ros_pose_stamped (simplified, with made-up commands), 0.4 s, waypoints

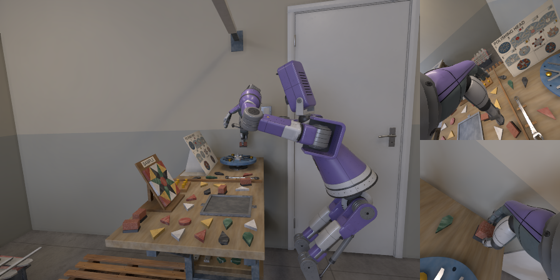R 482 -598 146, 1 0 -100, 0 -100 0, 28, tips 15 25 124, 24 67 125, 6 68 125, -10 43 56. L 479 -79 343, 0 0 -100, -100 0 0, 96, tips 15 12 123, 21 -106 124, 4 -106 125, -13 -107 122. Base. Camera 320 1394 480, 21 -97 -15, -98 -21 -5
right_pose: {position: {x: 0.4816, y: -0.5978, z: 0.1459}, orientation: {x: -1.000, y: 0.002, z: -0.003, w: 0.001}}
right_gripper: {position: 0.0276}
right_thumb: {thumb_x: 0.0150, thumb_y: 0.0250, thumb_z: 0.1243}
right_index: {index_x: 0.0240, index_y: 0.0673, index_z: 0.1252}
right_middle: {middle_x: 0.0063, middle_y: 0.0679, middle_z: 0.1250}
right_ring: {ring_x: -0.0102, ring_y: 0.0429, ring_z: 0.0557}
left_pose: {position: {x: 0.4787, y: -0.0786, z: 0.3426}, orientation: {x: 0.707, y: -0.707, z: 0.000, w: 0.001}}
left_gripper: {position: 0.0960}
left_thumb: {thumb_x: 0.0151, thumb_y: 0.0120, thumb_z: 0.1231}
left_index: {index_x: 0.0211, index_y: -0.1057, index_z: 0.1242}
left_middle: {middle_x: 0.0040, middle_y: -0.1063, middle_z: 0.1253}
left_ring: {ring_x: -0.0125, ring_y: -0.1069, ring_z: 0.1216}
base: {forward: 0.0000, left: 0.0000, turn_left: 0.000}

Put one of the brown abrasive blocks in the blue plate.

right_pose: {position: {x: 0.4904, y: -0.5767, z: 0.1521}, orientation: {x: -0.959, y: -0.285, z: -0.002, w: 0.000}}
right_gripper: {position: 0.0128}
right_thumb: {thumb_x: 0.0170, thumb_y: 0.0463, thumb_z: 0.1178}
right_index: {index_x: 0.0224, index_y: 0.0555, index_z: 0.1221}
right_middle: {middle_x: 0.0062, middle_y: 0.0585, middle_z: 0.1216}
right_ring: {ring_x: -0.0101, ring_y: 0.0420, ring_z: 0.0562}
left_pose: {position: {x: 0.4787, y: -0.0782, z: 0.3427}, orientation: {x: 0.707, y: -0.707, z: 0.000, w: 0.000}}
base: {forward: 0.0003, left: 0.0000, turn_left: 0.001}
